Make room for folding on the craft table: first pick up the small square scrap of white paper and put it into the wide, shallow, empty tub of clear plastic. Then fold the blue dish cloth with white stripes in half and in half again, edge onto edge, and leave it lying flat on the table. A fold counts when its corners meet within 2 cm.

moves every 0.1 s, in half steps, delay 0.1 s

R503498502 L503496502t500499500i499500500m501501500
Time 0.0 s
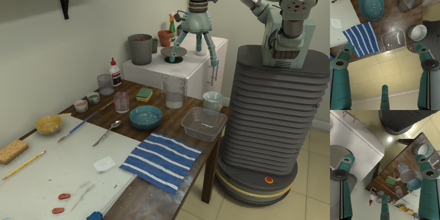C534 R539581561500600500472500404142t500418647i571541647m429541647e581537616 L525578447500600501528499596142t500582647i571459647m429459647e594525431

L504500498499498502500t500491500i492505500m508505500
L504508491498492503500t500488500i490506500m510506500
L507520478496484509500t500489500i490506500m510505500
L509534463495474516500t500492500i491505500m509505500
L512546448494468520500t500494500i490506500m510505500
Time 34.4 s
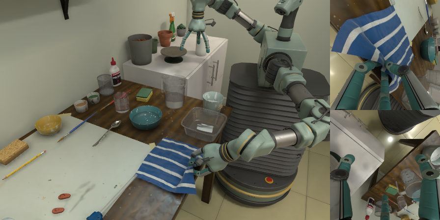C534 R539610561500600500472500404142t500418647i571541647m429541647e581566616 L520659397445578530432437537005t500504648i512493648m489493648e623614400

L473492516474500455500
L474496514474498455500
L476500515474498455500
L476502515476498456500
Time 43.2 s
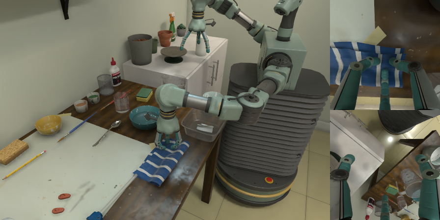C534 R539610561500600500472500404142t500418647i571541647m429541647e581566616 L500666429500600500492500600020t500518647i516490647m484491647e570614419

Lt500494500i495503500m505503500
Lt500494500i495503500m505503500
Lt500494500i495503500m505503500
Lt500494499i495503499m505503499
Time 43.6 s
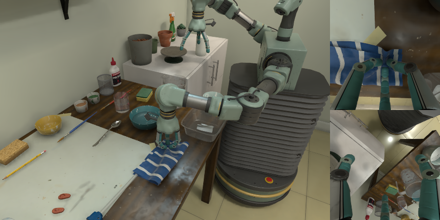C534 R539610561500600500472500404142t500418647i571541647m429541647e581566616 L500666429500600500492500600009t500511647i512493647m489494647e570614419

Lt500494499i495503499m506503499
Lt500494499i495504499m506503499
Lt500494499m506503499
Lt500499499i495504499m501501499
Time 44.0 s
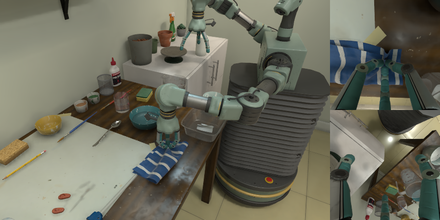C534 R539610561500600500472500404142t500418647i571541647m429541647e581566616 L500666429500600500492500600004t500509648i509494648m491495648e570614419

Lt500495498i496503498m505503497
Lt500494497i495504497m507504497
hold
L503496502
L503492502
L502486501
L502484501
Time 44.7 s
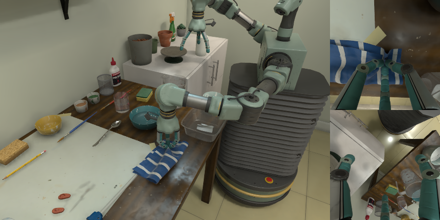C534 R539610561500600500472500404142t500418647i571541647m429541647e581566616 L500665429500600500492500600004t500509648i508494648m491495648e570614419

L502484501
hold
hold
hold
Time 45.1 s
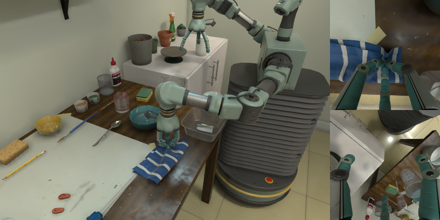C534 R539610561500600500472500404142t500418647i571541647m429541647e581566616 L500664429500600500492500600003t500509648i508494648m491495648e570613419

hold
L499496502500498500500
L496498502
L492498502500494500500
L489500502500494500500
L487500501500492500500
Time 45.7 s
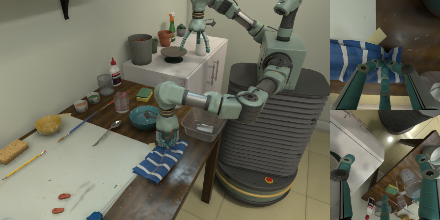C534 R539610561500600500472500404142t500418647i571541647m429541647e581566616 L499664430500600500490500600003t500509648i508494648m491495648e569613420

L489498502
hold
hold
hold
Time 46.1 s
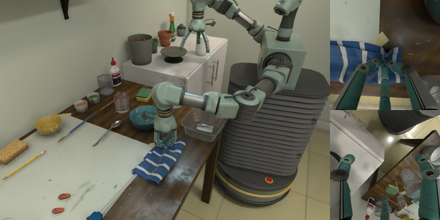C534 R539610561500600500472500404142t500418647i571541647m429541647e581566616 L497664430500600500487500599003t500509648i508494648m491495648e567613421

hold
L506502499506500513500
L511506498513500525500
L514508497518500535500
L512504496520500539500
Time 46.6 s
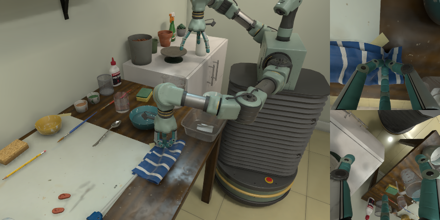C534 R539610561500600500472500404142t500418647i571541647m429541647e581566616 L497665429493600504488496599003t500509648i508494648m491495648e573615416

L507500500518500535500t500498498i499501498m502501497
L503500502516498527500t500506499i504498499m496498499
L498498503511500519500t500510499i508496499m492495499
L495496504t500510499i508495500m491495500
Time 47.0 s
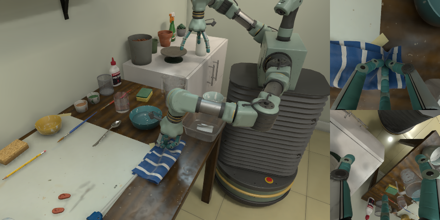C534 R539610561500600500472500404142t500418647i571541647m429541647e581566616 L498666429476596513489484598007t500512647i510494647m491495646e583616411

L494494506i506497500m491495500
L494494506m492495501
L494494506m493496501
L495494504m494497502
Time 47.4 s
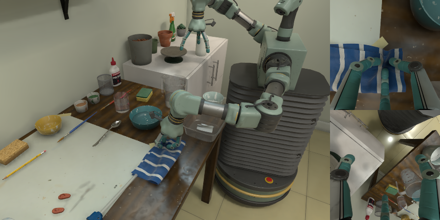C534 R539610561500600500472500404142t500418647i571541647m429541647e581566616 L496665430472595515490482598024t500520646i517490647m483490645e583616411

L495496504m495497502
L498496503m496498502
hold
Lm498499502
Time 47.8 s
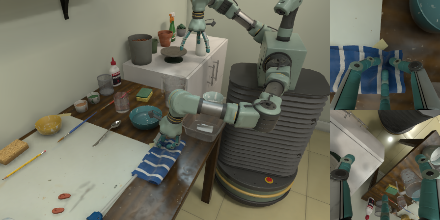C534 R539610561500600500472500404142t500418647i571541647m429541647e581566616 L496665430472595515490482598026t500520646i517490647m480489646e582616411

hold
Lm499500502
hold
Lm499500501
L502500501499500497500m499500501
L502498504494500487500
L503498507487500475500m499499501
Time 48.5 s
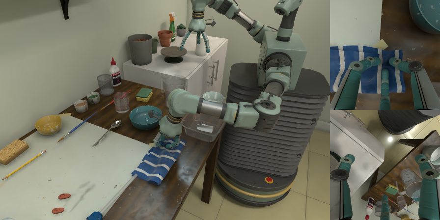C534 R539610561500600500472500404142t500418647i571541647m429541647e581566616 L496665430473595515490482598025t500520646i517490647m482490647e581616412

L501498510479500465500m499499501
L501498513477500459500
L500500512475500458500
L501502510478498460500t500504500i504498500m495498500
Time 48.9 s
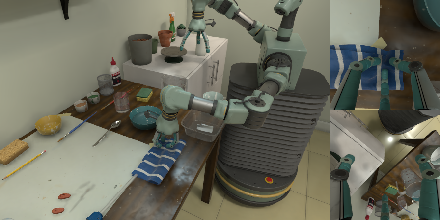C534 R539610561500600500472500404142t500418647i571541647m429541647e581566616 L496666431491599505488494599024t500520646i517490647m482489647e569615419

L502500508482498469500t500508500i507496500m491495499
L504498505488498478500m490495499
L505498503m496498499
L508498503t500503501i503498501
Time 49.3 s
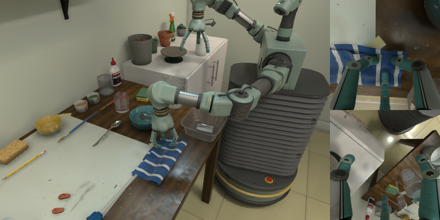C534 R539610561500600500472500404142t500418647i571541647m429541647e581566616 L496666432508600496487505599039t500526646i522487646m474485647e562613426

L508498503t500503501i503498501m502501500
L508498503i503497501
L508492503501500503500t500503501
L506484502502500504500t500504501
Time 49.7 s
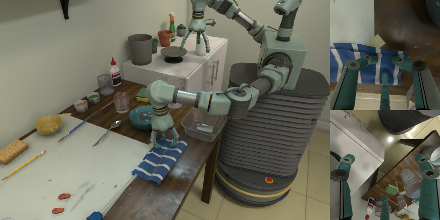C534 R539610561500600500472500404142t500418647i571541647m429541647e581566616 L497666432509599495487506599040t500527646i524486646m475486646e562613425

L502472497505500508500
L498464489505500510500t500501500i500500499
L496468473505502510500t500498500i499501500
L492480457i499501500
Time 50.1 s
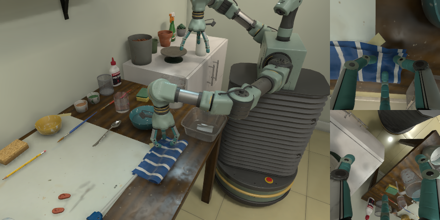C534 R539610561500600500472500404142t500418647i571541647m429541647e581566616 L497662431505600497487503599042t500530647i525485646m476486646e564612424

L489490431503502507500
L487496413501502506500
L487504413501502506500
L490512430502502504500
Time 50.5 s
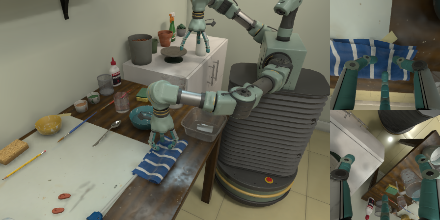C534 R539610561500600500472500404142t500418647i571541647m429541647e581566616 L495661421502600499488501599040t500528647i525486647m476486646e564611424

L495522456
L499526480501502503500
L503524492
L503518499
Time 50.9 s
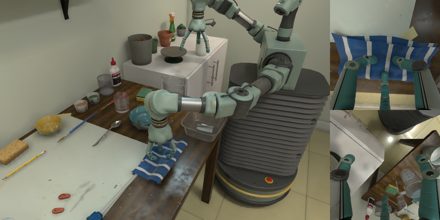C534 R539610561500600500472500404142t500418647i571541647m429541647e581566616 L493665413500600500489500599040t500528647i525486647m476486646e563613425

L504510500
hold
hold
hold
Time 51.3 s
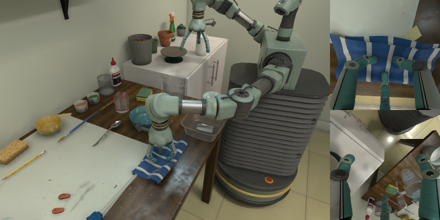C534 R539610562500600500472500404142t500418647i571541647m429541647e581566616 L493666413500600500489500599040t500528647i524486647m476486646e563613424

L506504502500494500500
L510504499500486500500
L516504498500474500500
L521502497498464499500i499500500
L527502496498456499500
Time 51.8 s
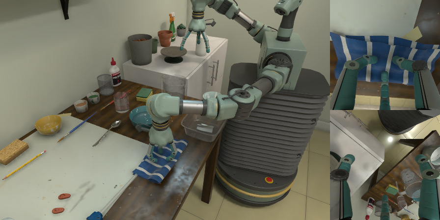C534 R539610561500600500472500404142t500418647i571541647m429541647e581566616 L494666413499600500481499598040t500528647i525487646m477486646e565614423

L529502495498452499500m499500501
L529502495500450500500i499499500
L530502493500450500500
L529502495500448500500i499499500m498500501
